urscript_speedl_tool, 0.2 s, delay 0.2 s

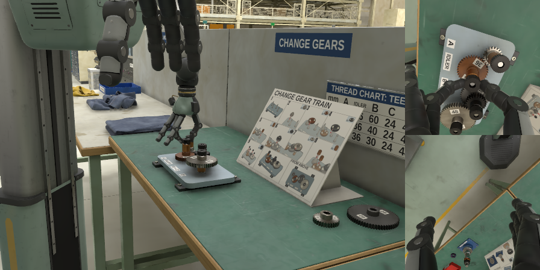R -54 28 404, 0 100 0, 31 0 95, 126, tips 0 -75 145, 23 74 147, 0 74 147, -23 74 147. L -50 344 1294, -1 100 0, 81 1 58, 21, tips 0 20 144, 23 -95 136, 0 -19 145, -23 -91 138. Base. Camera 450, 0 25 97, 100 -2 0

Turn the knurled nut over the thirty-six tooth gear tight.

speedl(in_tool([-0.002, 0.000, 0.000, 0.00, 0.00, 0.00]), a=5) # right
rq_move(0) # right
set_thumb([0.000, 0.000, 0.000]) # right
set_index([0.000, 0.000, 0.000]) # right
set_middle([0.000, 0.000, 0.000]) # right
set_ring([0.000, 0.000, 0.000]) # right
speedl(in_tool([0.001, -0.001, 0.000, 0.01, 0.00, 2.21]), a=5) # left
rq_move(242) # left
set_thumb([0.000, 0.005, 0.003]) # left
set_index([0.000, 0.011, 0.006]) # left
set_middle([0.000, -0.008, 0.008]) # left
set_ring([0.000, 0.007, 0.004]) # left
set_base([0.000, 0.000, 0.00])
